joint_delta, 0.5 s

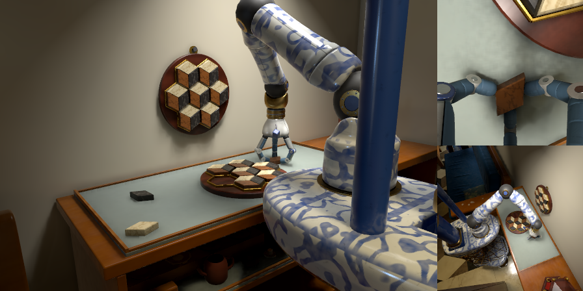R joints -11 53 -47 102 51 49 -79, 493 -187 13, 0 1 -100, 96 29 0, 39, tips 0 -28 133, 24 14 133, -23 14 133. Torso joints 537. Base. Camera -343 622 374, 79 -55 -25, -58 -82 -3

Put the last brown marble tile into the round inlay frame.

R492486491502488510509484t500505498i496497497m504497497 B500500500
